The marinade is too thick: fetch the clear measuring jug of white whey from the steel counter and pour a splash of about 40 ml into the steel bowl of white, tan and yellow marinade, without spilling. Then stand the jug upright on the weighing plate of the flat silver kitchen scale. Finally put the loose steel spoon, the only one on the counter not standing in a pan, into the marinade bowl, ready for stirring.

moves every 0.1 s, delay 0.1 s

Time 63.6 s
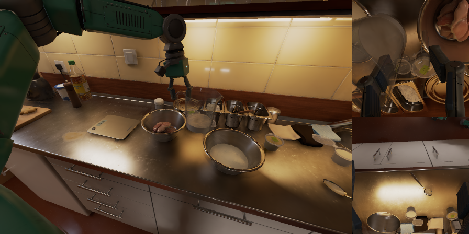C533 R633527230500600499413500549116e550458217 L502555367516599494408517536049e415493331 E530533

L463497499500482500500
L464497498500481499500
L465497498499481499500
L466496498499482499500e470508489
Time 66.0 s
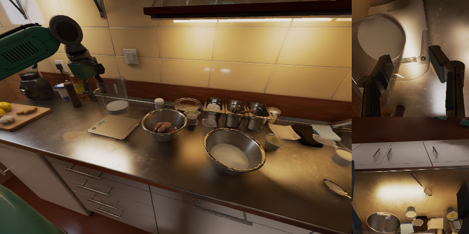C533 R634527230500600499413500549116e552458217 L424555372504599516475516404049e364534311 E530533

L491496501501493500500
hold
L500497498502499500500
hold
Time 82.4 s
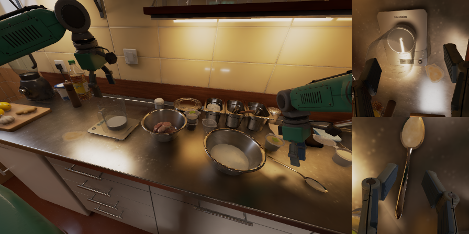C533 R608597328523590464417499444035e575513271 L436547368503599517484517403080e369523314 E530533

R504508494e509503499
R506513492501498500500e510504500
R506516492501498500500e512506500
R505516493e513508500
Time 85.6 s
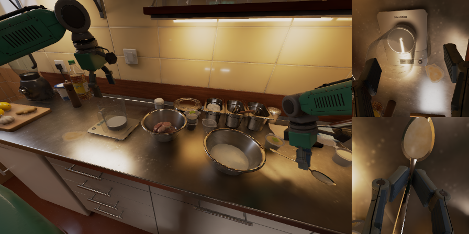C533 R611597324525591466419500442007e584508267 L436547368503599517484517403080e369523314 E530533

R500473499
R498466499501500501500
R494463499
R486466502502500502500
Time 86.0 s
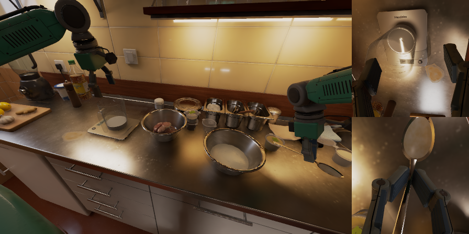C533 R611585324524591467419500441007e583501264 L436547368503599517484517403080e369523314 E530533

R477471506504499504500
R468481509506499505500
R462490510507499505500
R460494511507498506500e495497499
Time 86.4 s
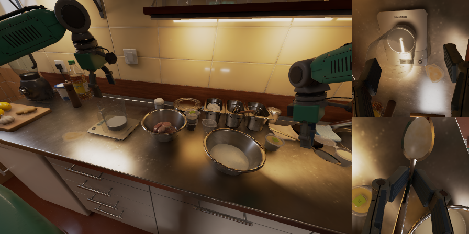C533 R599575328520594473420500440007e578494262 L436547368503599517484517403080e369523314 E530533

R460495511507498506500e499499499
R461496511508499506500
R461496511508498506500
R460496511507498506500e496502502
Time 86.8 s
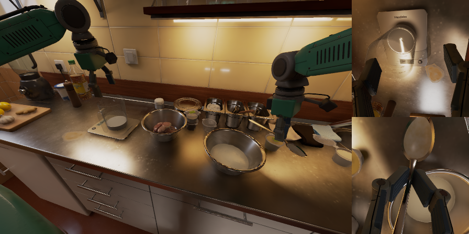C533 R582573333512598484421500438007e575492260 L436547368503599517484517403080e369523314 E530533

R460496512507498506500e498504503
R461496512508499507500e494503503
R462496510508499506500e490502503
R466496508507498505500e494504504
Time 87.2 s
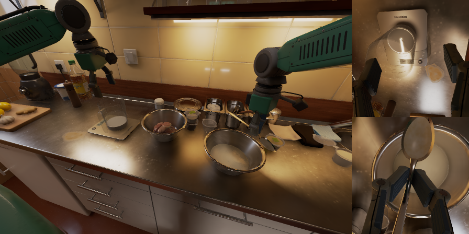C533 R564572339503600495423499436007e573492260 L436547368503599517484517403080e369523314 E530533

R472496507505498504500e499507505
R481497505504499503500e499507505
R488498503503500503500
R494498500
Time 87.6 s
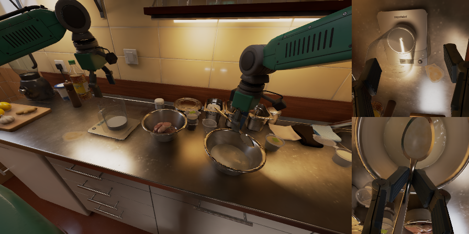C533 R553572342498600502424500435007e573492261 L436547368503599517484517403080e369523314 E530533

hold
hold
R501499498
R500500498
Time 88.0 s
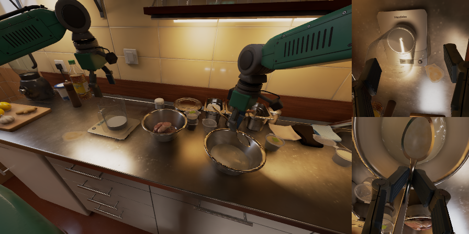C533 R552571343497600503424500435007e573492261 L436547368503599517484517403080e369523314 E530533

R500505498501500500500
R501512498501500501500
R501521498502500502500
R501528498503500502500
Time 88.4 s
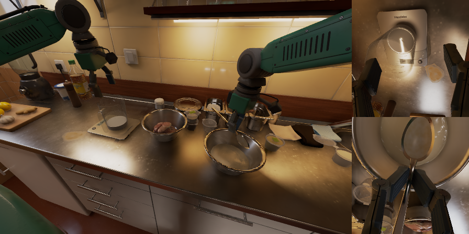C533 R552576343496600504424500435007e575494262 L436547368503599517484517403080e369523314 E530533

R500532498504500503500
R500533499504500503500
R501528499
R501521498502500501500
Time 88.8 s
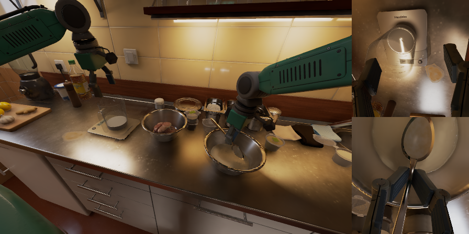C533 R552590343492599508424500435007e577498264 L436547368503599517484517403080e369523314 E530533

R500514498
R500510498500500500533
hold
R500500499
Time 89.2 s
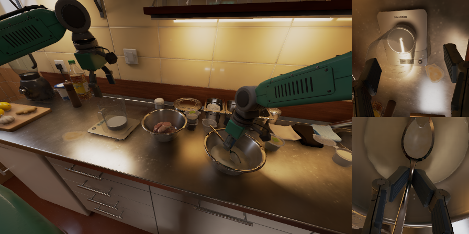C533 R552597343492599509424500435007e577501266 L436547368503599517484517403080e369523314 E530533

hold
hold
hold
R501497498
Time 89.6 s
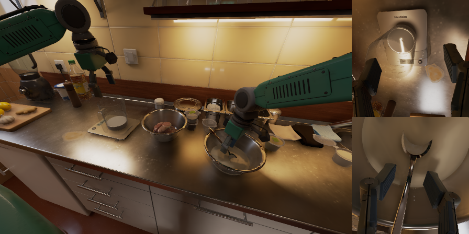C533 R552597343492599509424500435041e577501266 L436547368503599517484517403080e369523314 E530533

R501492498
R500485498500500499500
R500475498499500499500
R500466498498500498500
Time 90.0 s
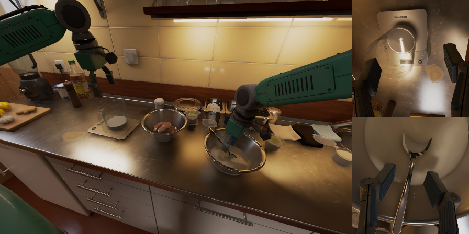C533 R552593343493599509424500435041e576498264 L436547368503599517484517403080e369523314 E530533

R501458499497500498500
R500454498497500498500
R500453498497500498500
R500453498497500497500
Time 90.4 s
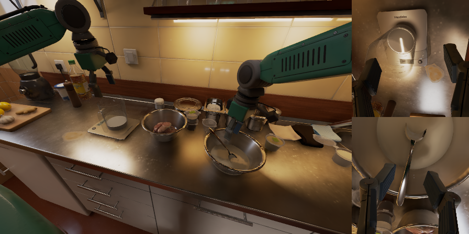C533 R552575343496600505424500435041e573492260 L436547368503599517484517403080e369523314 E530533

R500457498497500498500
R500463498497500498500
R501473498
R501482498
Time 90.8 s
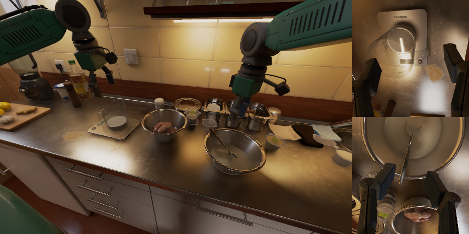C533 R552558343499600501424500435041e570489259 L436547368503599517484517403080e369523314 E530533

R501490498
hold
hold
hold
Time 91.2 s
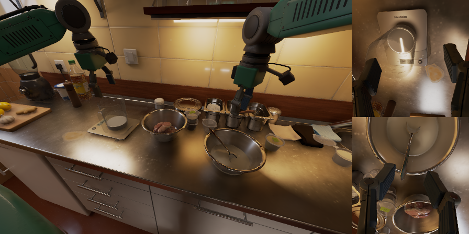C533 R552554343499600501424500435041e570489259 L436547368503599517484517403080e369523314 E530533

hold
hold
hold
hold
